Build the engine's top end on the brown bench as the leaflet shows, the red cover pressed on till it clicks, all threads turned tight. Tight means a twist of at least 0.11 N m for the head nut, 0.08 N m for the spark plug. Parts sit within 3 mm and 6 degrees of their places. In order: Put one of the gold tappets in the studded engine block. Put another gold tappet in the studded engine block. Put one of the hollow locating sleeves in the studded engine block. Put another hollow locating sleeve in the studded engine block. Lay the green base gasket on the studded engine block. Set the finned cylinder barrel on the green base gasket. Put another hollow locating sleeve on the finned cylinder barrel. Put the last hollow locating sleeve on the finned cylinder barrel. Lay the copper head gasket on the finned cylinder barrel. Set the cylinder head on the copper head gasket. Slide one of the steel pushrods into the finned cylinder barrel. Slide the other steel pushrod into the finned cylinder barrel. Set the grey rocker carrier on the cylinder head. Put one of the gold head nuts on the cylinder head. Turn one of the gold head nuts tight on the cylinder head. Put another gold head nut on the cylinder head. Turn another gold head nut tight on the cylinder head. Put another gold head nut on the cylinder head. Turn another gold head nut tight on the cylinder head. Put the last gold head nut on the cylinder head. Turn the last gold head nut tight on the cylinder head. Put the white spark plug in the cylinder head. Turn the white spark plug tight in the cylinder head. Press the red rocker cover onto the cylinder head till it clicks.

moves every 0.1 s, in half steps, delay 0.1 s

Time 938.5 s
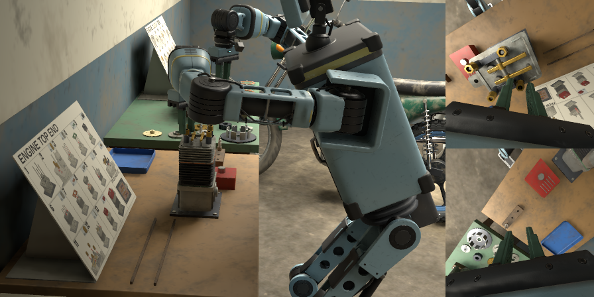C520 R504621755500600500435500424025e560580807 L479638669500600500449501414025e495593594

L500500500500386500500
L500500500500386500500
L500500500500386500500
L500500500500386500500
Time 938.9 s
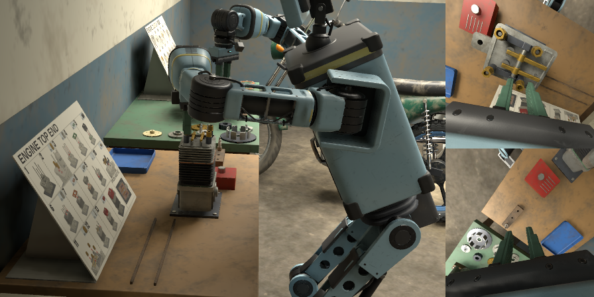C520 R504621755500600500435500424025e560580807 L479639669500600500533500406025e495593594

L500500500500386500500
L500500500500386500500e502488495
L500500500500388500500
L500500500500386500500
